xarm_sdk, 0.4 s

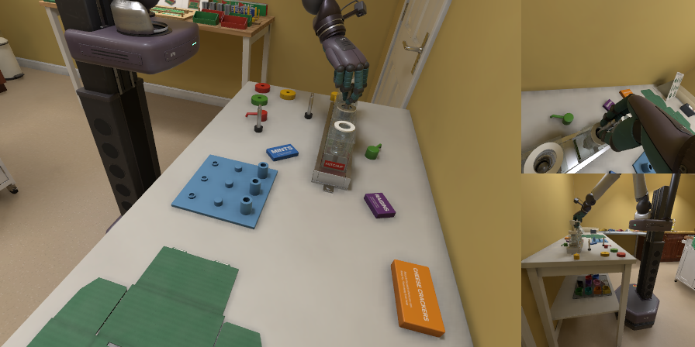R 622 -30 1022, 18 -1 -98, 66 -74 12, 5, tips 15 35 125, 23 55 125, 6 55 126, -10 41 60, -22 40 55. Base. Camera 582 -708 1289, -18 76 -63, 96 28 7
arm.set_servo_cartesian([622.1, -29.6, 1021.7, 172.8, -7.2, 42.5])
arm.set_gripper_position(41)
arm.move_thumb(15.2, 35.2, 124.5)
arm.move_index(23.3, 54.8, 125.2)
arm.move_middle(5.9, 54.9, 126.1)
arm.move_ring(-9.6, 41.0, 60.3)
arm.move_little(-21.8, 40.0, 54.5)
base.move(0.0, 0.0, 0.0)

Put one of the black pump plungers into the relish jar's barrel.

arm.set_servo_cartesian([622.3, -29.4, 1017.6, 172.7, -7.2, 42.5])
arm.set_gripper_position(0)
arm.move_thumb(14.3, 38.8, 123.3)
arm.move_index(23.1, 54.1, 125.0)
arm.move_middle(5.9, 51.8, 124.6)
arm.move_ring(-9.7, 41.0, 60.4)
arm.move_little(-21.1, 40.6, 54.0)
base.move(-0.2, 0.2, 0.0)
